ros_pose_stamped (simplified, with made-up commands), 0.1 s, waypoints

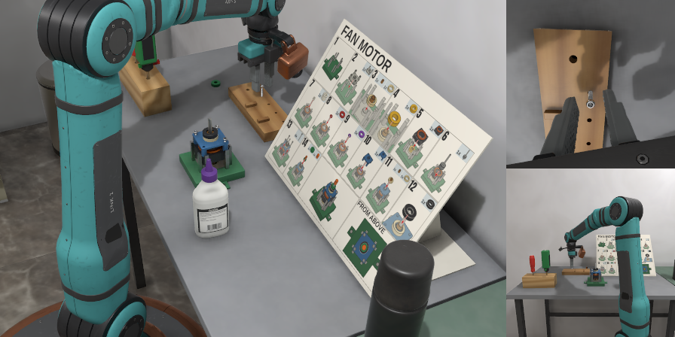R 648 202 61, 0 0 -100, 100 -2 0, 28. Camera -248 -828 889, 50 60 -62, 77 -64 0
pose: {position: {x: 0.6475, y: 0.2020, z: 0.0609}, orientation: {x: 0.714, y: 0.700, z: 0.000, w: 0.000}}
gripper: {position: 0.0278}

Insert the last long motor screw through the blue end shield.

pose: {position: {x: 0.6476, y: 0.2020, z: 0.0614}, orientation: {x: 0.713, y: 0.701, z: 0.001, w: 0.001}}
gripper: {position: 0.0039}
